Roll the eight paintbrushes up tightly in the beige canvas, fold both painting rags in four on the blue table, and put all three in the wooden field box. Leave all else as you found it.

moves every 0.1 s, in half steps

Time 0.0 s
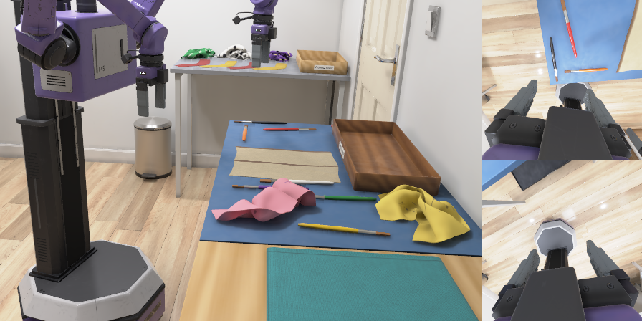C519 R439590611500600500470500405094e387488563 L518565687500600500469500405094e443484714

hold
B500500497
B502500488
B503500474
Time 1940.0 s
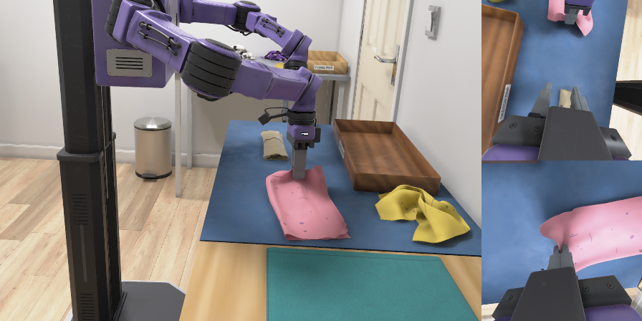C519 R538609543502600493509493401005e487535482 L539589595498588453400500504039e504527695

hold
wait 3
R500494497503500500500
R500488494506500500500
R501478489511500501500
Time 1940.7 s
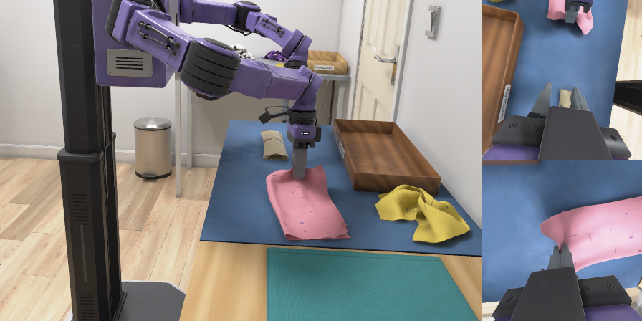C519 R538608542501600495509494401005e486534482 L539589595498588453400500504039e504527695

R501468483517500501500e472490477
R502462477521500503500e461492470
R500460473524500503500
R502460469525500502500
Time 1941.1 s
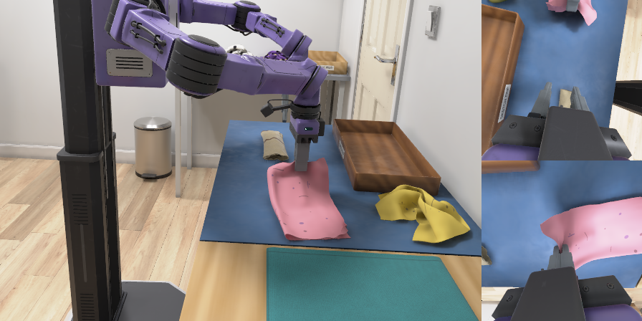C519 R538602538500600507509507401005e481533477 L539589595498588453400500504039e504527695

R502460466527500503500
R504462462527500503500
R504464459527500503500
R503470458525500502500
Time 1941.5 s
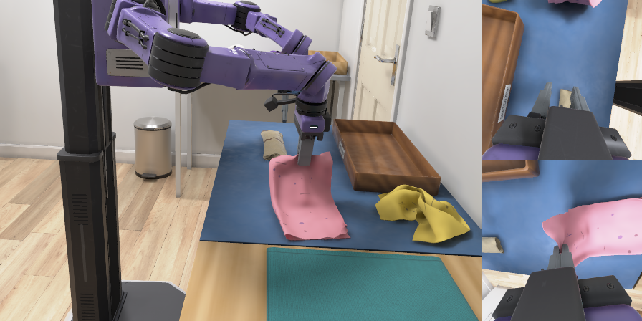C519 R539596532498598522509522403004e473530472 L539589595498588453400500504039e504527695

R503478455525500502500
R504484456525500502500
R504490456527500503500
R504492456527500503500
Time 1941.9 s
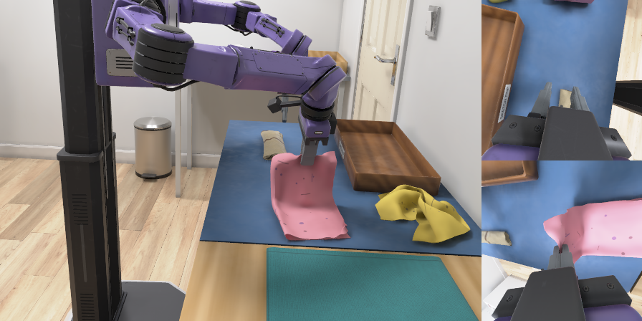C519 R540593525497593536509537407004e467528469 L539589595498588453400500504039e504527695

R503494455525500502500
R503496455524500500500
R501496459523500502500
R502498469517500501500
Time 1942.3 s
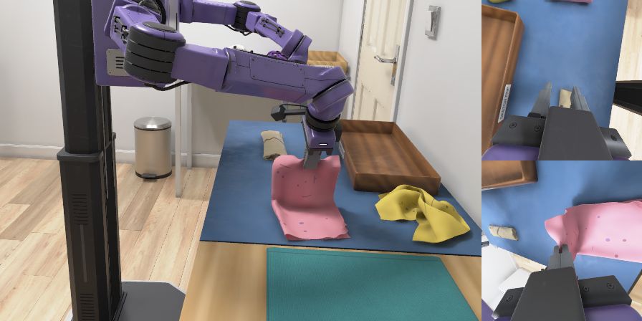C519 R540592517496587549508549413004e464527468 L539589595498588453400500504039e504527695

R503498479511500501500
R501500489506500500500
hold
hold
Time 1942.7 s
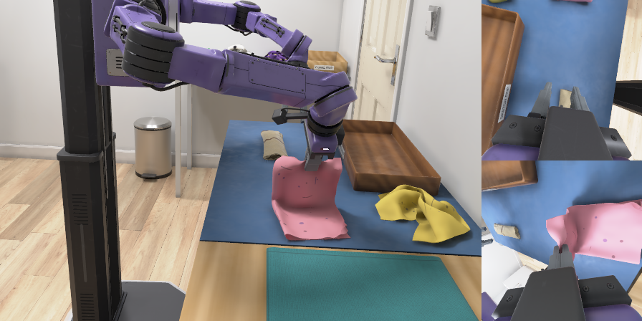C519 R541592515496585552508552415004e463527468 L539589595498588453400500504039e504527695

R500500500
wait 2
R502500496503500500500
R502500490506502500500
R503504479511502501500
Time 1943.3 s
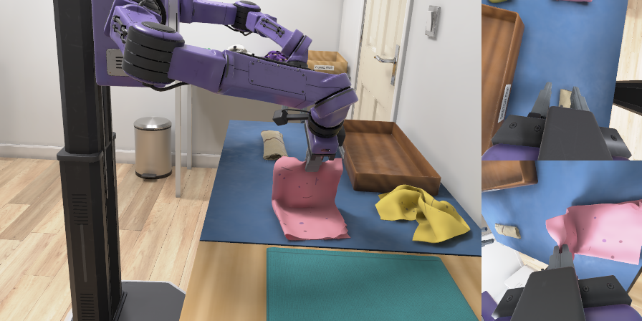C519 R541592514496585553508553416004e463527468 L539589595498588453400500504039e504527695

R502508469517504501500
R504512459521504500500
R503516455523504502500
R503518455524504500500
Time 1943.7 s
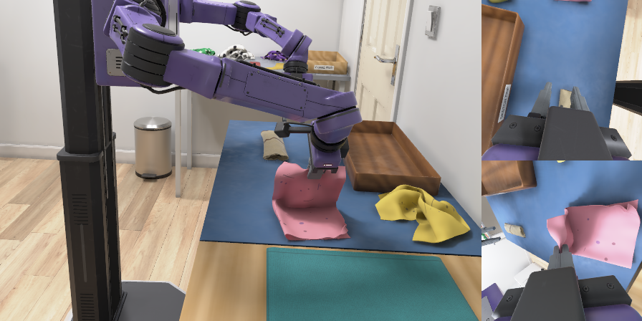C519 R542594507496577564506564423004e463528468 L539589595498588453400500504039e504527695

R503520458524506500500
R503522460524504500500
R503522463524504500500e516528510
R501526467524502500500
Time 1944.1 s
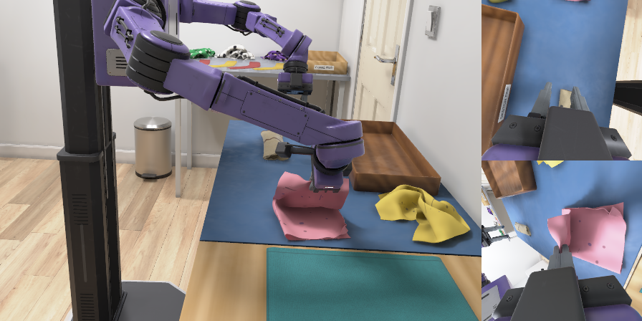C519 R542598501497567574504574433004e465531469 L539589595498588453400500504039e504527695

R501530470524500500500
R500532473524500500500
R500532473524500500500
R502534475524500503500
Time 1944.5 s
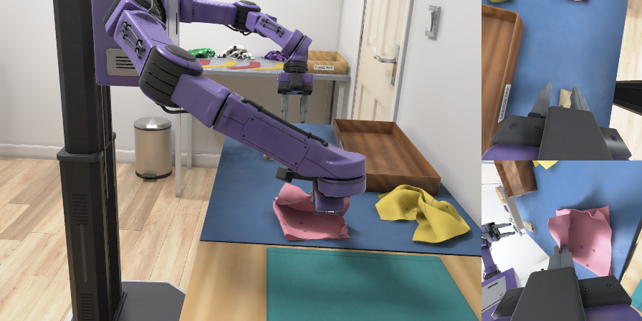C519 R542603496497556583503583444004e470537472 L539589595498588453400500504039e504527695

R502532475524500503500
R503532479523500502500
R501530483521500500500
R501522489516500500500
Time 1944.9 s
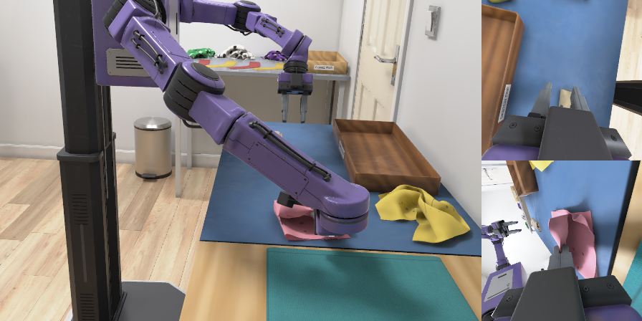C519 R543609492497544590502590456004e479546481 L539589595498589454400500504039e504526695

R499516493510500499500
hold
hold
hold
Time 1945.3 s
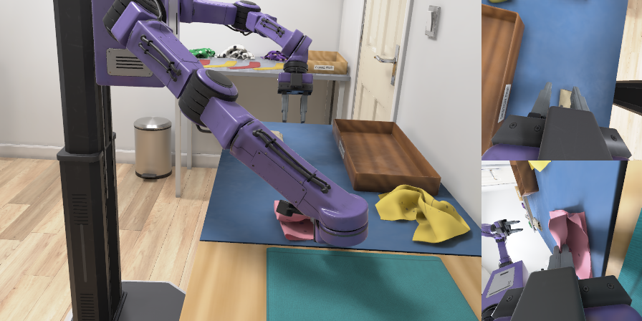C519 R543610491497541591503591459004e485550488 L539589595498588453400500504039e504526695

hold
hold
R500500500498500501510
R500500497496500501512
R500498497490500501500
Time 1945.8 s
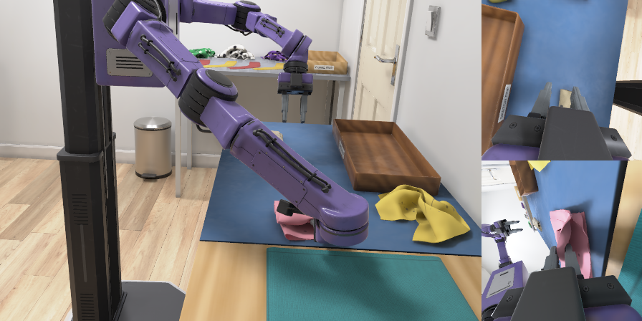C519 R543610491496542591502591458016e485549487 L539589595498588453400500504039e504527695

R500500494484500500510
R499500493480500499500
R499500493480500499510
R498498494480500499500
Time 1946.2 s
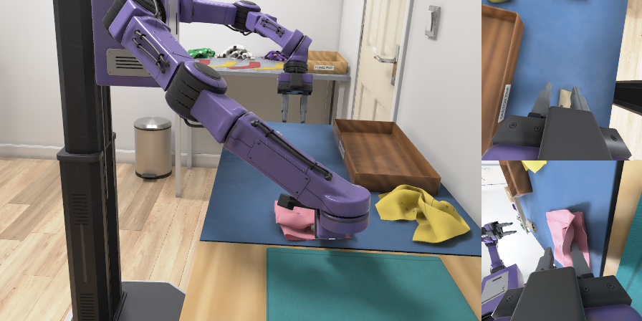C519 R543610490496551586503586449036e480545480 L539589595498588453400500504039e504527695

R499498496480500499510
R499498496480500499500
R499498496480500499504
R500498497484500500500
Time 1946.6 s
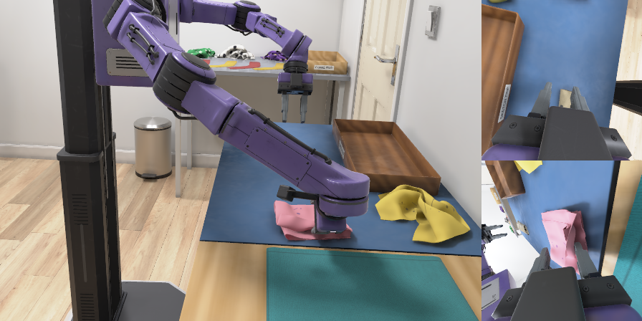C519 R543610490497560580503580440050e475540476 L539589595498588453400500504039e504527695

R502496496489500499500
hold
hold
hold
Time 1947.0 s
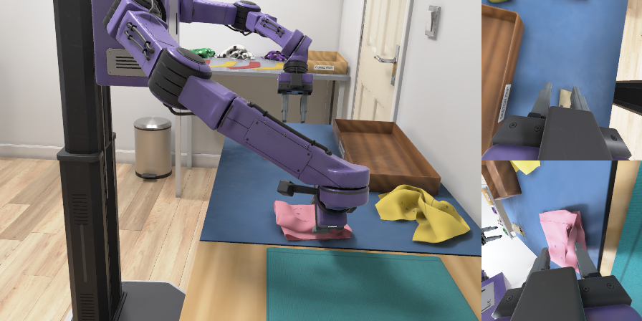C519 R543610489497564577504577436050e474538475 L539589595498588453400500504039e504527695

hold
hold
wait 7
R499498498494500500500
R499494498489500499503
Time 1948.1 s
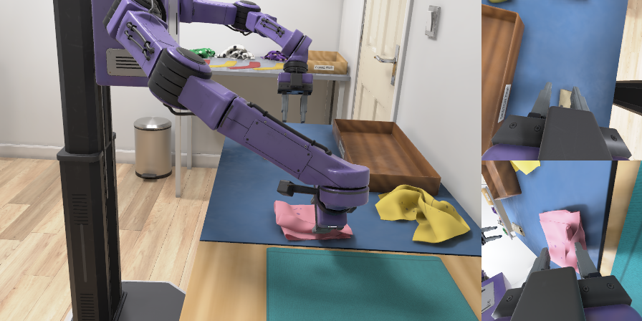C519 R543610489497565576504576435050e473538474 L539589595498588453400500504039e504527695

R496488495479500500500
R493484495470502499500
R489484499462500499500
R487488503459500499500
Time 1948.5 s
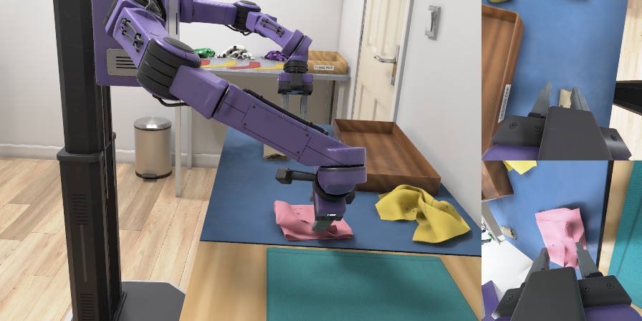C519 R542608488498576565504565424053e468533471 L539589595498588453400500504039e504527695

R482490507459500499500
R482494510459500499503
R481496511459500499500
R482498513459500499500
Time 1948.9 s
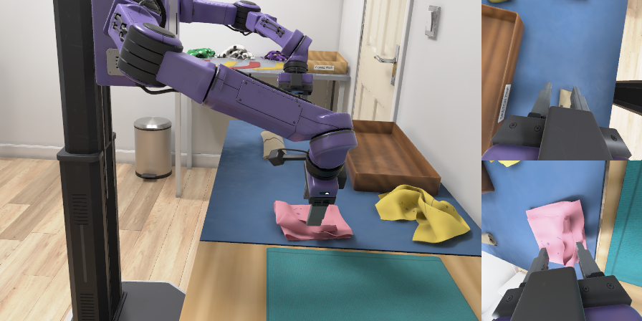C519 R539607490498589545504545411056e461527467 L539589595498588453400500504039e504527695

R482500513459500499500
R485500513459500499503
R486502512459500499500
R492500509462500499500
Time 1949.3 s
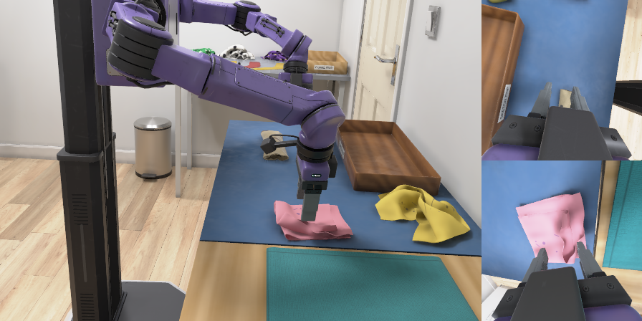C519 R536607492500598522504522403059e458525466 L539589595498588453400500504039e504527695

R494500505470500499500
R498500504479500500500
R498500501489500499500
R500500500494500500500
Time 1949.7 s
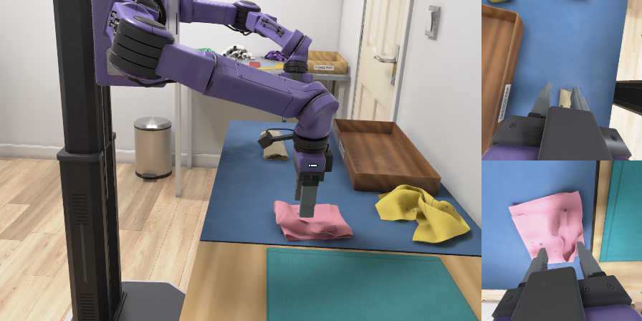C519 R536607493500600508504508400059e459525466 L539589595498588453400500504039e504527695

hold
hold
hold
R494504500497500500497
R487510501494500500496
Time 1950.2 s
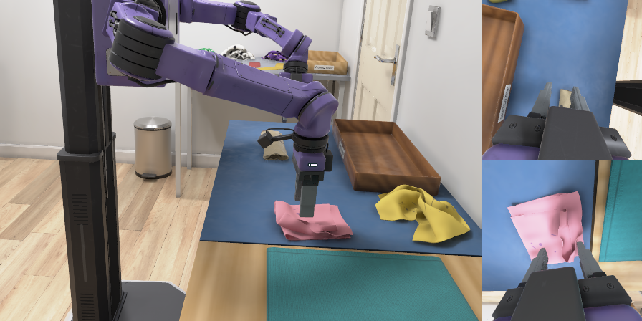C519 R536607493500600507504507400059e459525466 L539589595498588453400500504039e504527695

R480518499494500500497
R475524498494500500496
R473530497494500500500
R476532497494500500500
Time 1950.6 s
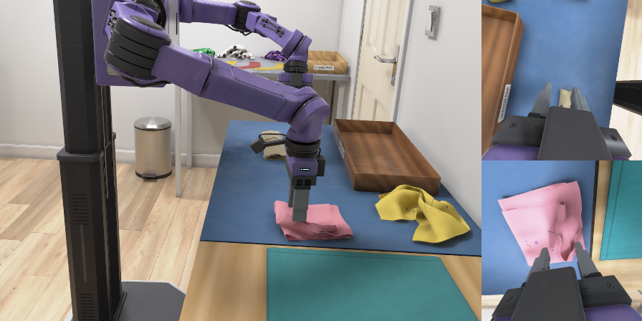C519 R532610492501600503504503400051e457525466 L539589595498588453400500504039e504527695

R482530497494500500500
R487526498496500501500
R492518499
R497508500497500500497
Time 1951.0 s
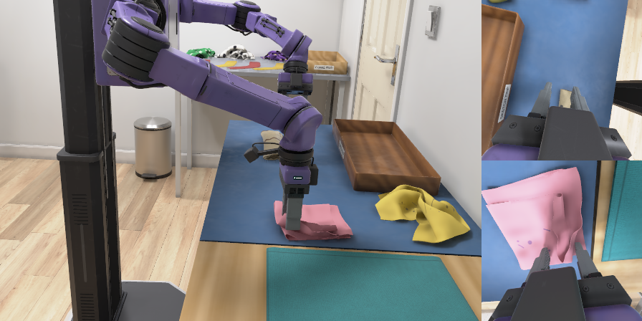C519 R529615492501600500504500400051e457525466 L539589595498588453400500504039e504527695

hold
hold
R500500500500500500500
hold
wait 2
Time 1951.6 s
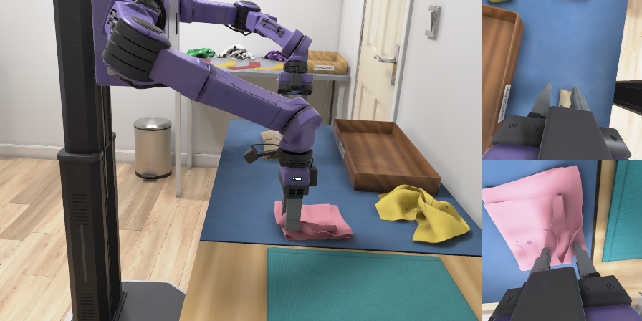C519 R529615492501600500504500400048e457526466 L539589595498588453400500504039e504527695

R500498497500500500496
R502498496
R502498493500500500496
R501498492
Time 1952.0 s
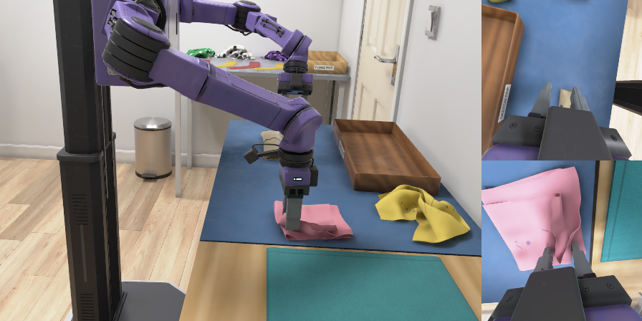C519 R529615491501600500504500400040e457525466 L539589595498588453400500504039e504527695

R499498493500500500496
R499498493
R499498493500500500496
R501498492
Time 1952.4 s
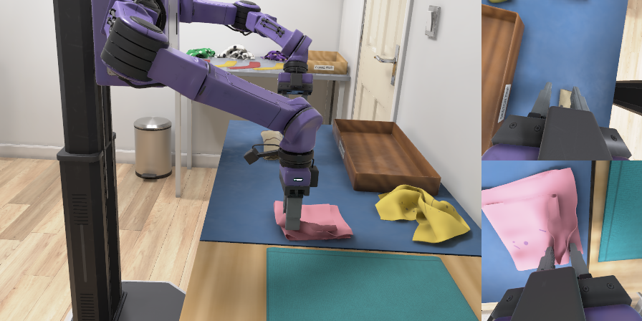C519 R529615490501600500504500400032e456525466 L539589595498588453400500504039e504527695

R501498492500500500496
R501498492
R499496493500500500496
R499496493
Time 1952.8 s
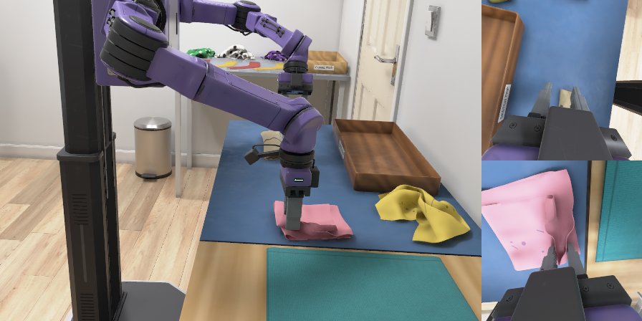C519 R529615488501600500504500400024e456525466 L539589595498588453400500504039e504527695

R500498494500500500496
hold
R499500498500500500496
hold
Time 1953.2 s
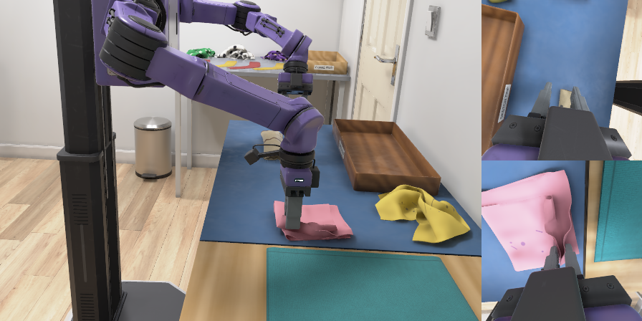C519 R529614488501600500504500400016e456525466 L539589595498588453400500504039e504527695

R500500500500500500496
R500500500
R500500500500500500497
hold
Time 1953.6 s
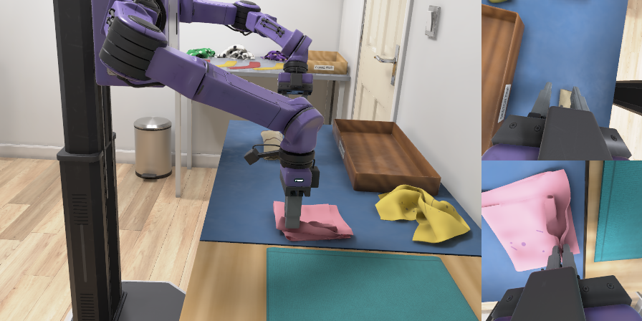C519 R529614488501600500504500400008e456525466 L539589595498588453400500504039e504527695

R500500500500500500497
hold
R500500500500500500497
hold
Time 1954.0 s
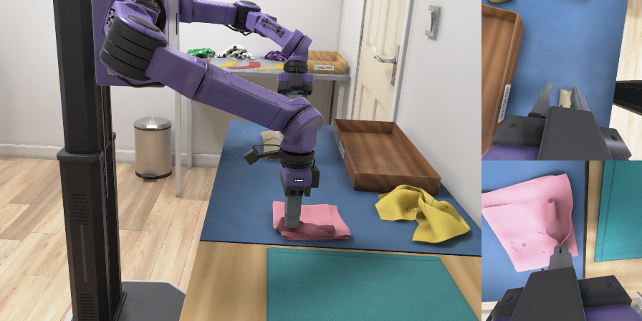C519 R529614488501600500504500400003e456525466 L539589595498588453400500504039e504527695

hold
R500500500500500500505
hold
R500498500503500500500
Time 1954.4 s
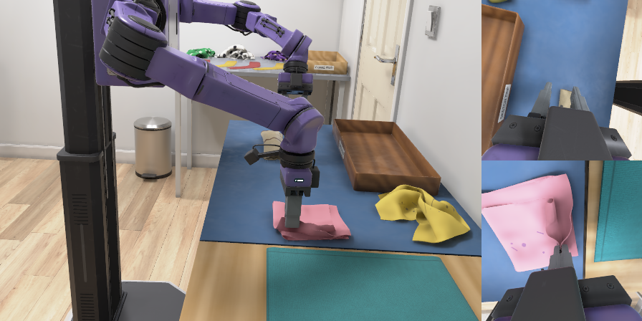C519 R529614488501600500504500400003e456525466 L539589595498588453400500504039e504527695

R500498500508500501500
R499496498518500500500
R499496498527500500500
R499496496533500501500
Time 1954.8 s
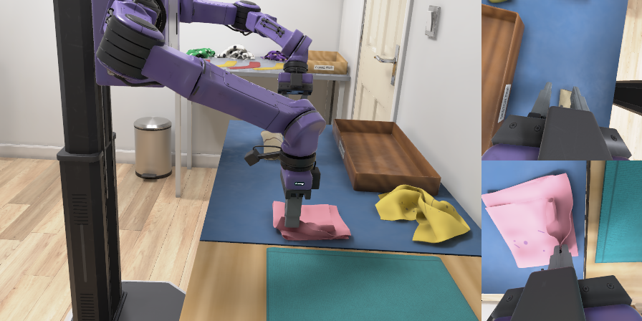C519 R529614488500600508504508400003e455524465 L539589595498588453400500504039e504527695

R501496492537500503500
R501496489538500501500
R501498489538500501500
R501500489538500501500e505510503
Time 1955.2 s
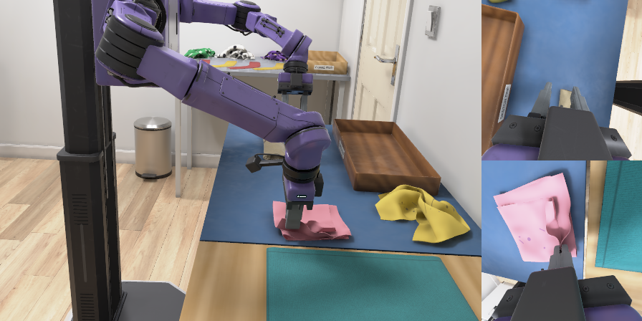C519 R529613486499596529504530405003e454525465 L539589595498588453400500504039e504527695

R501500489538500501500e511514504
R501500489540500500500e512520505
R501500489540500500500
R501502492537500500500
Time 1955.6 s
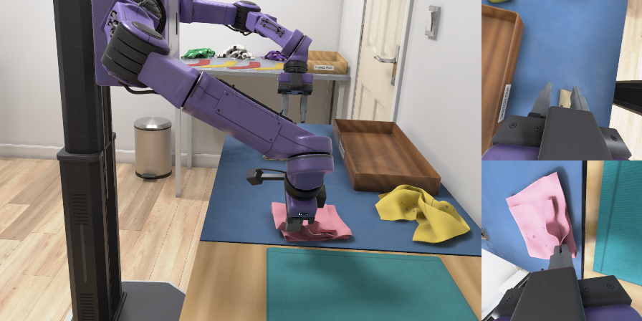C519 R529614484498585553504553415003e456527466 L539589595498588453400500504039e504527695

R500502494534500500500
R502502496528500499500
R502502499521500500500
hold
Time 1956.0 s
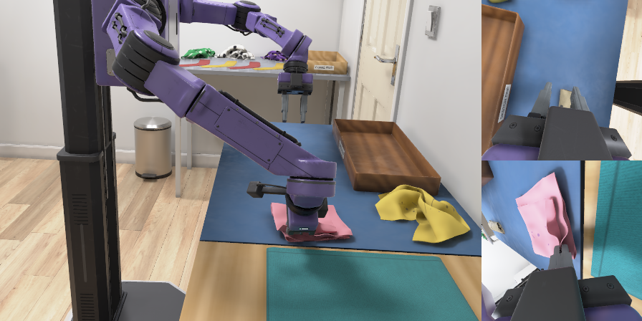C519 R530614483498575566504566425003e460531467 L539589595498588453400500504039e504527695

R500502500506500500500
R498500501
hold
hold
hold
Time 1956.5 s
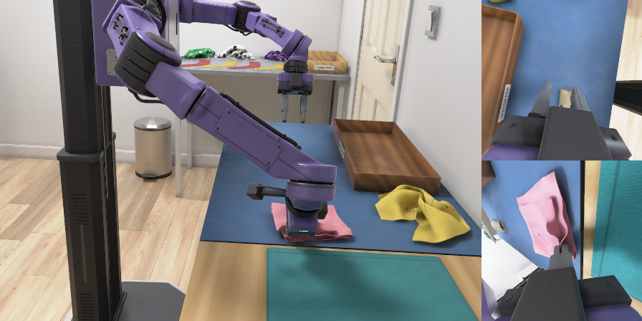C519 R529614483498574567504567426003e461531468 L539589595498588453400500504039e504527695

R502498499497500500510
R500498497494500500512
R500496494490500501500
R499494490484500500506
